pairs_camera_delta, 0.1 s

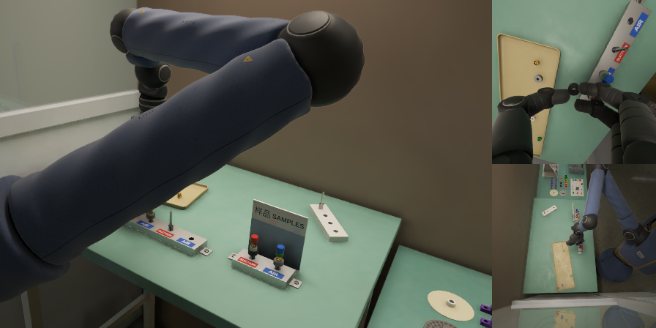R -227 39 944, -10 92 39, -17 37 -91, 9, tips 0 -18 159, 15 16 161, -15 12 159. Base. Camera 501, 9 -92 -37

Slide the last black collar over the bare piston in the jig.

position x=+17 y=+12 z=-32 rotation rx=-1.2 ry=+7.0 rz=+2.5 grip=-9 thumb thumb_x=+0 thumb_y=+2 thumb_z=-2 index index_x=+0 index_y=-4 index_z=-2 middle middle_x=+0 middle_y=+0 middle_z=+0 | base forward=+0 left=+0 turn_left=+0.0
